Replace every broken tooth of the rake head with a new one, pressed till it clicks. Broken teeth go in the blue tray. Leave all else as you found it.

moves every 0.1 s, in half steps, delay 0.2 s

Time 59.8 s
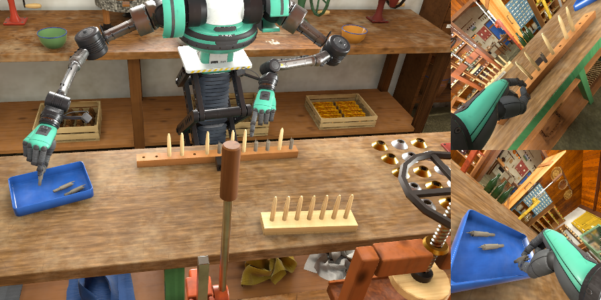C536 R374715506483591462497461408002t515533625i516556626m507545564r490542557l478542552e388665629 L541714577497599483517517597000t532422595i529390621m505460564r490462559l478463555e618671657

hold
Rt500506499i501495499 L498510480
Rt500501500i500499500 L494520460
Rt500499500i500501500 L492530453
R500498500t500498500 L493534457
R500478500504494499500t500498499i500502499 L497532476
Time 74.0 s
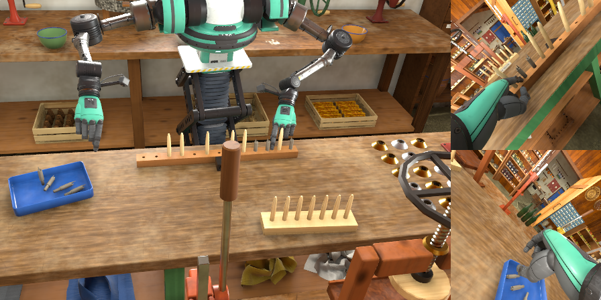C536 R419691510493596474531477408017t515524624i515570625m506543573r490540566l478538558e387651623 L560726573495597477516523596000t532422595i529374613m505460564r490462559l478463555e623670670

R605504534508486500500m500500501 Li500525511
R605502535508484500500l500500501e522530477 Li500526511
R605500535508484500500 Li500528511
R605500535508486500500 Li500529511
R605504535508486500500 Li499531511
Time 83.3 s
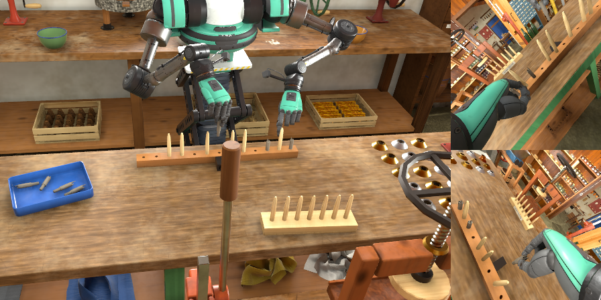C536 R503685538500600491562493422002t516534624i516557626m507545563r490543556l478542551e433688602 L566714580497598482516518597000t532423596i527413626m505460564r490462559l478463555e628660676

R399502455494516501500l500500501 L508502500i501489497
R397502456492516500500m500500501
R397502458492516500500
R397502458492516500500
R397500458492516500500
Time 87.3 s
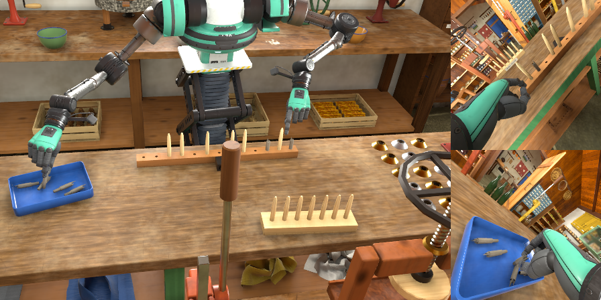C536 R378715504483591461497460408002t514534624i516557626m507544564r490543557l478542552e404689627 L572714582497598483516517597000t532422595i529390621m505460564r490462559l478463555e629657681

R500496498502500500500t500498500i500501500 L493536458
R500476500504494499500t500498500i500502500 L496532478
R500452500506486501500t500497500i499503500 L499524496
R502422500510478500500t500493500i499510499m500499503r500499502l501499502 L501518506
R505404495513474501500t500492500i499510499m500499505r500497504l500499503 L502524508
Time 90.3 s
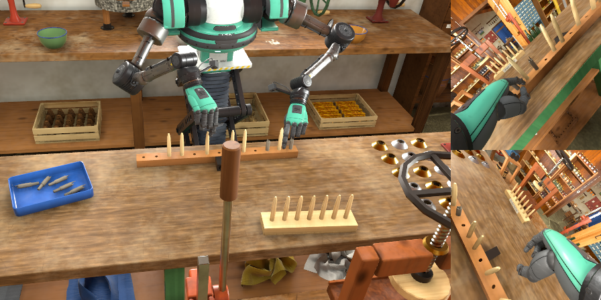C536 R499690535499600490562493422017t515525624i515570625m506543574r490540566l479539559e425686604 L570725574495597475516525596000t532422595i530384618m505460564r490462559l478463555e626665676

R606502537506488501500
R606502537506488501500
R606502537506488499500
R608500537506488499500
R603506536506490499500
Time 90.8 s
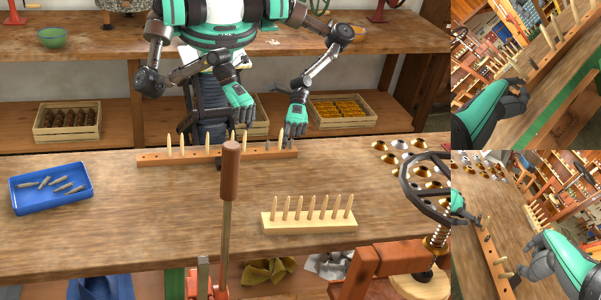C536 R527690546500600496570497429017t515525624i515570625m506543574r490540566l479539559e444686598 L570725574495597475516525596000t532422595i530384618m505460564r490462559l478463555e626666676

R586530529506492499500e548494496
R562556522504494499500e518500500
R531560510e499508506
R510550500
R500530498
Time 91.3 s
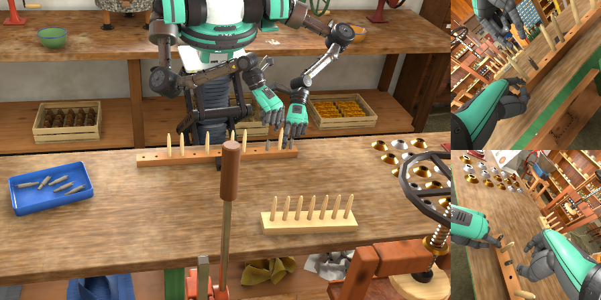C536 R549697554500600500576500435017t515525624i515570625m506543574r490540566l479539559e459685596 L570725574495597475516525596000t532422595i530384618m505460564r490462559l478463555e626666676

R499512496
hold
hold
R502502498 Li497535508
hold
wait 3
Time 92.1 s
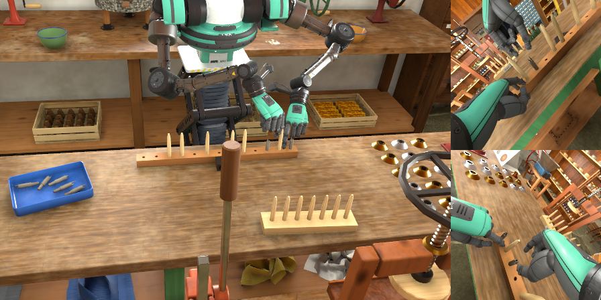C536 R549702554500600500576500434017t515525624i515570625m506543574r490540566l479539559e458687598 L570725574495597475516525596000t532422595i530384618m505460564r490462559l478463555e626666676

R503502495
hold
R503502495
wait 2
R502516498t500503500i500497500
R502532498t500505500i500495500
R500548498i500495500
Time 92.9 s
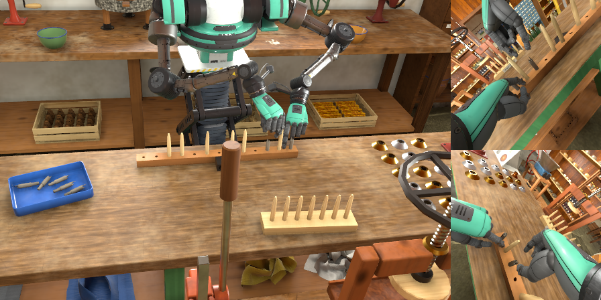C536 R549703553500600500576500434017t515525624i515570625m506543574r490540566l479539559e458687598 L570725574495597475516525596000t532422595i530384618m505460564r490462559l478463555e626666676

R500554498t500504500i500495500
R500550498t500504500i501495500
R502536498t500504500i501495500
R502520498t500502500i501495500
Rt500499500i500495500
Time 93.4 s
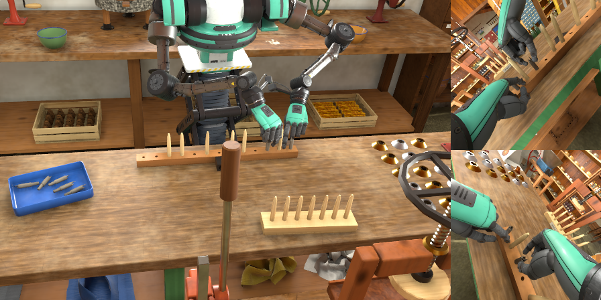C536 R549713554500600500576500434008t515531624i515563626m506543574r490540566l479539559e456690601 L570725574495597475516525596000t532422595i530384618m505460564r490462559l478463555e626666676

Ri500495500
Ri500495500
Ri501494500
R502502498500498502500t500505499i501496499
Rt501510497i502491496m500500498r500500498l500500498
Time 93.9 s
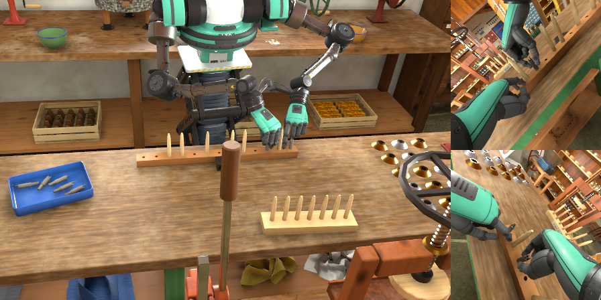C536 R549716554500600500576500435005t515530625i516557626m506543574r490540566l479539559e456691602 L570725574495597475516525596000t532422595i530384618m505460564r490462559l478463555e626666676

R500502498t501515495i502486493m500500497r500500497
Rt501515495i502486493m500500497l501500497
Rt501515496i503484494m500500497r500500497
Rm500500497r500500497l501501498
Rm500500497r500500497l500500498
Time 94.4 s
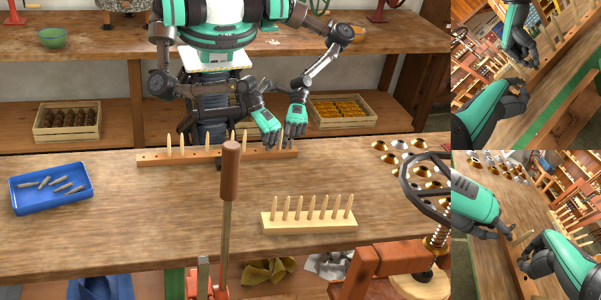C536 R549716554500600500576500435001t515533624i516555626m506543571r490540564l479540557e456691601 L570725574495597475516525596000t532422595i530384618m505460564r490462559l478463555e626666676

Rm500500497r500500497l500500498
R502498498
Ri501484493m500500497r500501497l500501498
hold
hold
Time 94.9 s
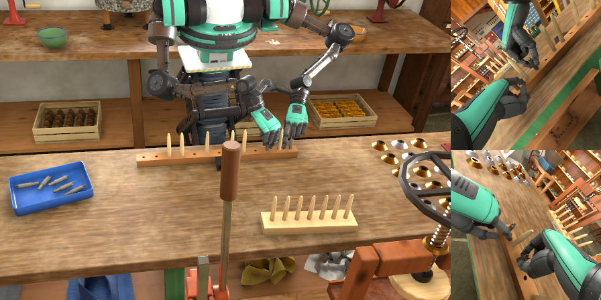C536 R549716554500600500576500435001t516533624i518556626m506543567r490540560l479540554e456691601 L570725574495597475516525596000t532422595i530384618m505460564r490462559l478463555e626666676

Ri503485494m500501498r500501498l500501498
Rt502522492i504477489r500501499l500501499
Rt503528488i506471485r500502499
R502496498t503528488i505470484
R502492498t503529488
R502490498l500500499
R502486498
R502482498
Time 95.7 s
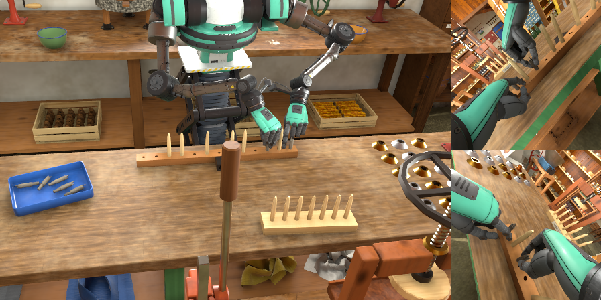C536 R549716554499600500576501435001t515534624i517555626m506544563r490543556l478542551e456691601 L570725574495597475516525596000t532422595i530384618m505460564r490462559l478463555e626666676

R502480498
R502484498
R502482498
hold
hold
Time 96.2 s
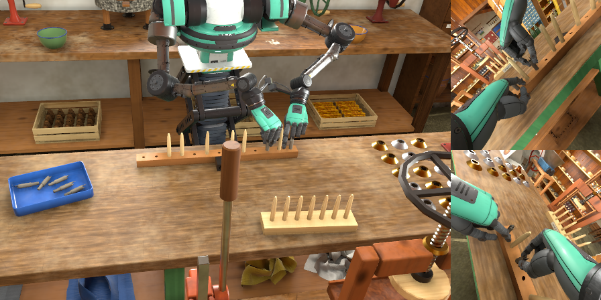C536 R549713554500600500576500435001t514534624i517555626m506544563r490543556l478542551e456690601 L570725574495597475516525596000t532422595i530384618m505460564r490462559l478463555e626665676

hold
R502482498t504523491i504477489m500501499r499501499
R500454498t504519493i503481492
R501424496t504516495i503484494
R497412495t503513496i501486495
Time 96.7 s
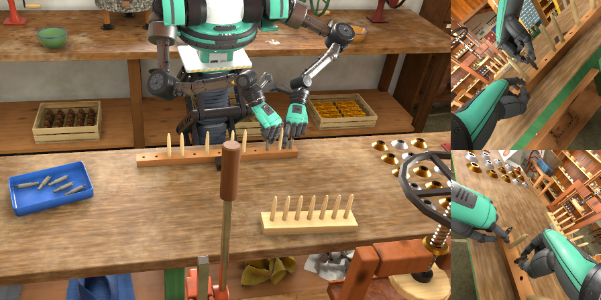C536 R549710554500600500576500435001t514534624i517555626m506545563r490543556l478542551e457689600 L570725574495597475516525596000t532422595i529384618m505460564r490462559l478463555e626666676

R479412488500502500500t503511497i499487495
R457422480500504500500t503510497i499488496 L502534510
R430450469496510501500t503510497i501490496 L501516506
R411478463492518500500t502509497 L501492506e505482483
R400496459490520500500i501491497 L504466520i497535507
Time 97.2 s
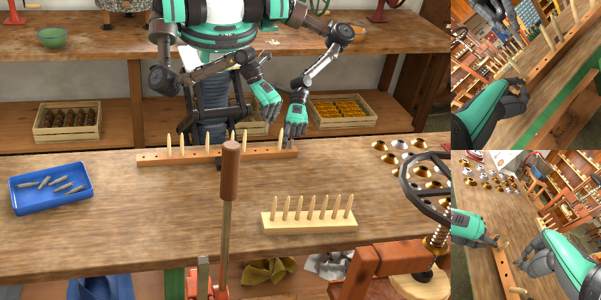C536 R544688552500600500575500434002t516533625i516556626m506545562r489544556l478542550e457682594 L570725574495597476516525596000t532422595i530384618m505460564r490462559l478463555e626665676

R398500460492520500500 L510452537511502496500i497528503
R396500462492518500500t500508498m500499501l501500501e419500515 L519456541506510499500i498511501
R397500464492518502500r500499501 L530472535500522502500i501485499
R396502462492518502500 L535492519498530502500i501480497
R396504460492518500500 L540502504497534505500
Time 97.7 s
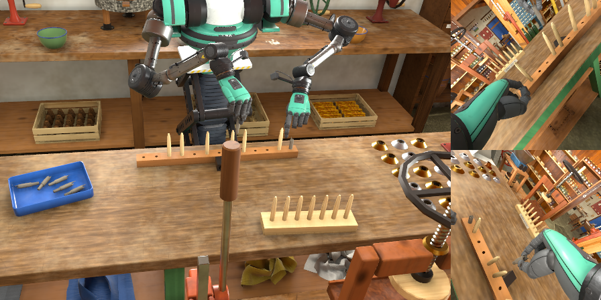C536 R518685542500600491563493423003t516533624i516556626m506545563r489544556l478542551e438684597 L572716580496598481519519596000t532424596i527417626m505460564r490462559l478463555e629658680

R400502461492516500500 L540506496495536505500i500489497
R403502463492516502500m500500501 L539506492493534506500i501491498
R405500464492516502500 L540506494493534506500
R405500464492516500500 L540506494493534506500
R404502462492518500500 L535504493491536506500
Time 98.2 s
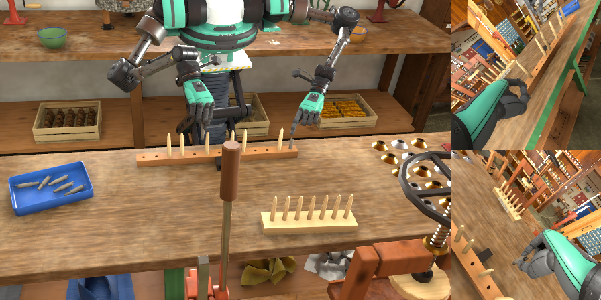C536 R491685532498599484550487414003t516533624i516556626m507544563r490543557l478542551e420683604 L582715581487597479545524586000t532422595i528393623m505460564r490462559l478463555e631652686

R400502461492518500500 L533504491491536506500
R396502460492518500500 L527506482491532506500
R396500460490518500500 L517510466493526504500
R396502460490518500500 L504514458496516501500e489524447
R396502460492518502500 L491514457e490516451
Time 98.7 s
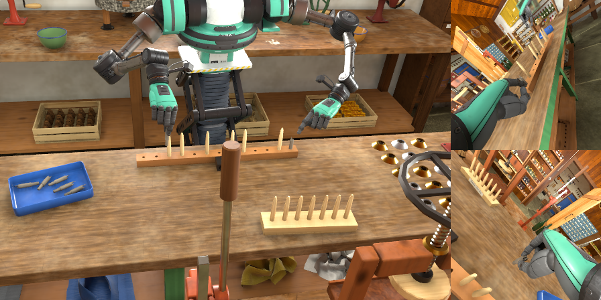C536 R464685523496597477536480409003t516533624i516556626m507544564r490543557l478542551e406679613 L591716578476595478567533567000t532422595i529390622m505460564r490462559l478463555e630656682

R396500462492518502500 L488508470500502500500
R396500462490518500500 L493504487
R396500462490518500500
R396500462492518500500
R396500460490520500500
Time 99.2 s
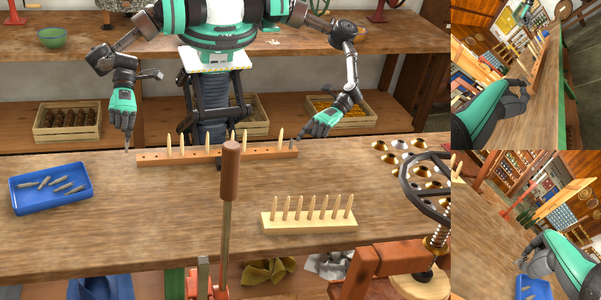C536 R436685512491595470521472406003t516533624i516556626m507544564r490543557l478542551e398676620 L590719569473594478572534561000t532422595i529390622m505460564r490462559l478463555e627661672

R398504460490520500500
R403512463490522500500
R409522466488522500500
R423548471490518500500
R436574474
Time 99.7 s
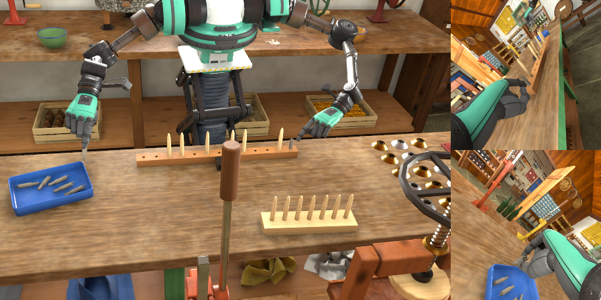C536 R408686502486592464504465407003t516533624i516556626m507544564r490543557l478542551e396675622 L590719569474594478571534561000t532422595i529390622m505460564r490462559l478463555e627661672

R456592483
R476598491
R491588498t499508498i501492497
R498564500
R502538502
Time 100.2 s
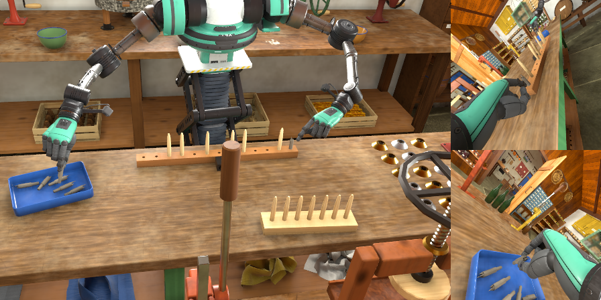C536 R393706497483591462497461408003t516533624i516556626m507544564r490543557l478542551e400680622 L590719569474594478571534561000t532422595i529390622m505460564r490462559l478463555e627661672

hold
R500502500
hold
hold
hold
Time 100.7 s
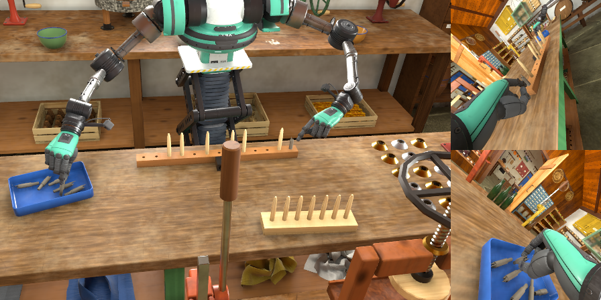C536 R393715497483591462497461408003t514532624i516555626m507545564r490543557l478542551e402683622 L590719569474594478571534561000t532422595i529390622m505460564r490462559l478463555e627660672

hold
hold
R500498502
R499498504t502509498
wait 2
Rt501508498i501493498 L498502498
Rt501504499i501497499 L494510489
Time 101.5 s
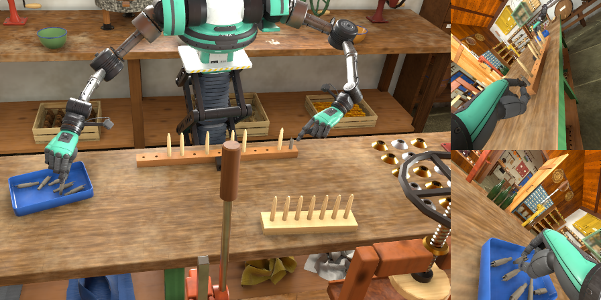C536 R392715497483591462497461408002t515533625i516556626m507545564r490543557l478542551e401683623 L590719569474594478571534561000t532422595i529390622m505460564r490462559l478463555e627661672

Rt500499500i500499500 L490520480
Ri500501500 L490526482
R500496500t500498500i500501500 L494528491
R500476500502494500500t500498500i500502500 L500524500
R502450500506486501500t500497500i499503500 L502518502
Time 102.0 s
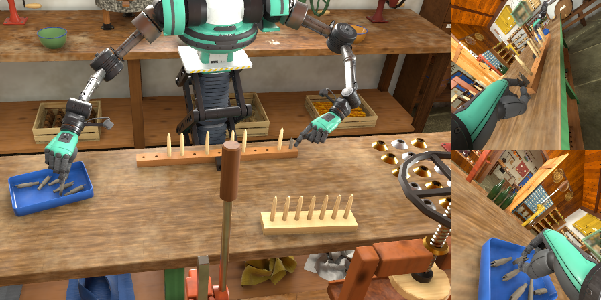C536 R392715497483591462497461408005t515531625i516557626m507545564r490543557l478542551e401683623 L588724566473594478571534561000t532422595i529390622m505460564r490462559l478463555e626663669

R506422501511478502500t500492500i499511500m500499503r500498503l500499503 L501520504
R515408505515474501500i499511499m500498504r501497504 L501524504i499504501
R544414513515472501500t500497499m500498505r500499506l501497504 L503528504i499506502
R572434524514472499500m500500506r500500504l501498503 L501532504i499509503
R594466530512478500500r500500504l501499503e488482502 L501534504
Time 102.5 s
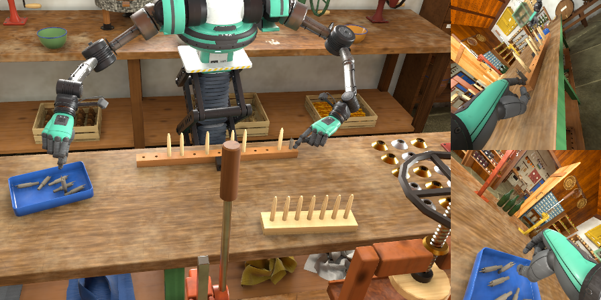C536 R395697498488594467512468406017t515523625i515567625m507543568r490540560l478541554e396673620 L589727566472593477571536561000t532422595i530382618m505460564r490462559l478463555e625666669

R603488534508484500500m500501504 L500536502505500493500i498515506
R607502535508486500500r500500502l500500502 Li498518508
R609502535508488498500r500500502l500500502 Li497522510
R609502535506488499500 L496528503i497524510
R607502535506488499500 Li496525511
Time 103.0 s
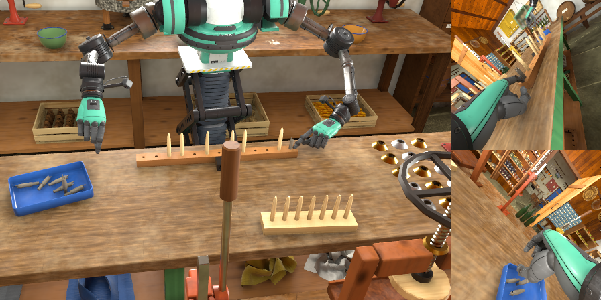C536 R421691507493596473529476407017t515524624i515570625m507543574r490540565l479539558e393669621 L590729566470592475570539560000t532422595i531376614m505460564r490462559l478463555e624668669

R607502535508488500500 Li496527511
R607502533508488500500 Li497528511
R607502533506488501500 Li497529511
R609502533506486499500 Li497530511
R609500533506486499500 Li497531511
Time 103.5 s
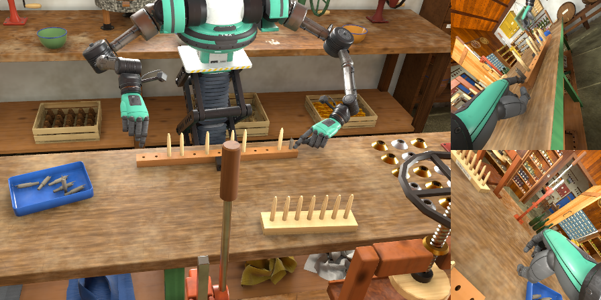C536 R450691517495597478539481410017t515524624i515570625m507543574r490540566l479539559e398673617 L589728566470592474570540560000t532422595i530378615m505460564r490462559l478463555e624668669

R607500533508488500500 Li497532510
R607502535508488500500 Li497532510
R609502535506488499500 Li496534510
R609502533506488499500 Li496535510
R609502533506488501500 Li496537510
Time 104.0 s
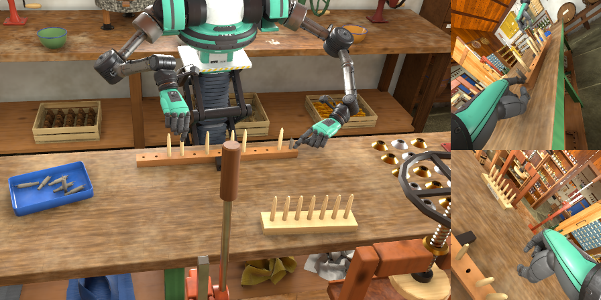C536 R478691527498599483549486414017t515524624i515570625m507543574r490540566l479539559e409679609 L589728566469592474569540560000t532422595i530380617m505460564r490462559l478463555e624668669

R609502533506488501500 Li496538510
R609502535506488501500 Li496539509
R607502535506488501500
R607500533506488501500 Li496539509
R609500533508488498500 Li496539508
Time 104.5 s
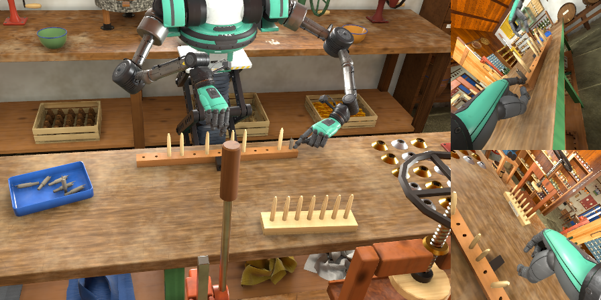C536 R507691537499599488558491419017t515524624i515570625m507543574r490540566l479539559e426683600 L589728566469591474569541560000t532422595i530382618m505460564r490462559l478463555e624668669

R609502533506488499500
R609502535506488501500
R609502535506488501500 L503538505i495539508
R609502533506488499500
R609502533506488499500
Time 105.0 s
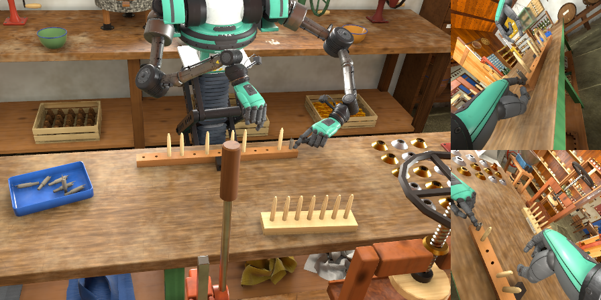C536 R536691546499600494566496425017t515524624i515570625m507543574r490540566l479539559e448683595 L589727566469591474569541560000t532422595i530384618m505460564r490462559l478463555e624668669

R609502533506486499500
R607508533506486501500
R587532527504490501500
R563556518504496499500
R532564506502498498500
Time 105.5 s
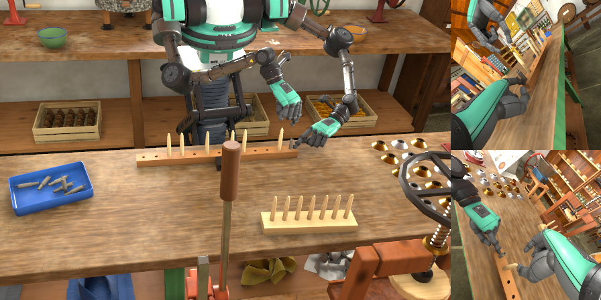C536 R564692556499600499575500434017t515524624i515570625m507543574r490540566l479539559e470679594 L589727566469591474569541560000t532422595i529384618m505460564r490462559l478463555e624668669

R510552498
R501530496
hold
R503504495
hold
